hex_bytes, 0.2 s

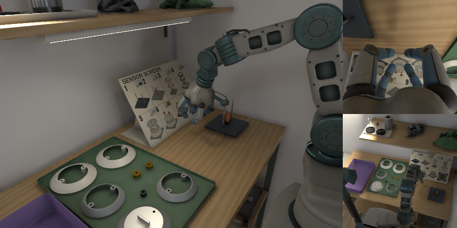R 76 409 803, -18 93 31, -98 -15 -14, 39, tips 0 -29 157, 28 0 157, 0 29 157, -29 0 157. Base. Camera 532, -1 45 89, 100 3 0

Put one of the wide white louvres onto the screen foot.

9469B480C6C16D280FC26800800800800800800800800800800800800800800800
